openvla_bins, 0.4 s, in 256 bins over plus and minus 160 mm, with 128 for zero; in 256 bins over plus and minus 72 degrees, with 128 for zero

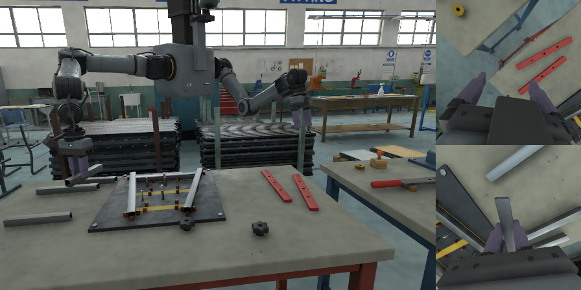R -475 98 877, 2 97 25, -98 -4 20, 24. L 371 -89 1103, 15 99 4, -68 13 -72, 94. Base. Camera 409, -2 -97 -25

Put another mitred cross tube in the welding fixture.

217 131 112 126 60 110 0 128 128 128 128 128 128 255 128 128 128
